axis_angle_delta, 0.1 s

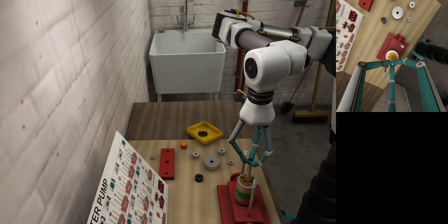R 383 164 240, 0 0 -100, -100 -2 0, 14, tips 0 -12 199, 13 7 199, -12 7 199. Camera 560 731 788, 7 -83 -56, -100 -5 -5

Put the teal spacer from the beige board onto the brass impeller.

position: 0.0 0.0 -2.4; gripper: 0.0; thumb: 0.0 0.7 -0.2; index: -0.9 -0.5 -0.3; middle: 0.8 -0.5 -0.3
